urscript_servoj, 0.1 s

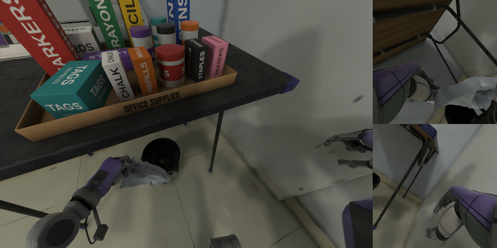R joints -3 32 72 125 93 -65 -34, 363 -469 574, 30 5 -95, 94 16 30, 24, tips 15 20 125, 15 74 126, 6 44 74, -10 40 66. L joints 19 13 7 132 50 -42 -36, 487 157 447, 47 -24 -85, -75 39 -53, 0, tips 11 -43 125, 25 -47 125, 6 -53 127, -10 -43 56. Torso joints 41. Base. Head -11 50. Camera 278 -14 900, 63 -12 -77, -18 -98 0
servoj([-0.0484, 0.5517, 1.2573, 2.1825, 1.6292, -1.1397, -0.5871]) # right
rq_move(191) # right
set_thumb([0.015, 0.020, 0.125]) # right
set_index([0.015, 0.074, 0.126]) # right
set_middle([0.006, 0.044, 0.074]) # right
set_ring([-0.010, 0.040, 0.066]) # right
servoj([0.3272, 0.2273, 0.1290, 2.2967, 0.8713, -0.7250, -0.6358]) # left
rq_move(255) # left
set_thumb([0.011, -0.043, 0.125]) # left
set_index([0.025, -0.047, 0.125]) # left
set_middle([0.006, -0.053, 0.127]) # left
set_ring([-0.010, -0.043, 0.056]) # left
set_torso([0.041])
set_base([0.000, 0.000, 0.0000])
set_head([-0.1843, 0.8721])

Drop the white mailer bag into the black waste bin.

servoj([-0.0482, 0.5516, 1.2581, 2.1821, 1.6302, -1.1402, -0.5872]) # right
set_thumb([0.015, 0.019, 0.124]) # right
servoj([0.5045, 0.2338, 0.0554, 2.2055, 0.7910, -0.7348, -0.5496]) # left
set_thumb([0.018, -0.076, 0.111]) # left
set_index([0.019, -0.034, 0.119]) # left
set_middle([0.004, -0.035, 0.117]) # left
set_ring([-0.010, -0.042, 0.056]) # left
set_base([0.000, 0.000, 0.0001])
